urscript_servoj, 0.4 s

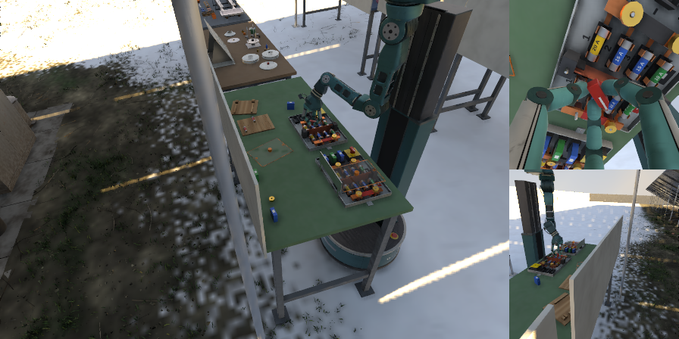R joints 71 -3 112 32 -85 129, 236 -279 946, 0 1 -100, -96 28 0, 18, tips 0 -15 152, 16 10 152, -15 9 151. Torso joints 834. Base. Camera 1022 815 1890, -26 -68 -69, -89 44 -9
servoj([1.2474, -0.0492, 1.9485, 0.5617, -1.4815, 2.2518])
rq_move(224)
set_thumb([0.000, -0.015, 0.152])
set_index([0.016, 0.010, 0.152])
set_middle([-0.015, 0.009, 0.151])
set_torso([0.834])
set_base([0.000, 0.000, 0.0000])

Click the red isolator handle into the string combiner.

servoj([1.4852, 0.0580, 1.8199, 0.3089, -1.2572, 2.6648])
rq_move(250)
set_thumb([0.000, -0.014, 0.152])
set_index([0.011, 0.006, 0.149])
set_middle([-0.011, 0.008, 0.150])
set_base([0.000, 0.000, 0.0002])
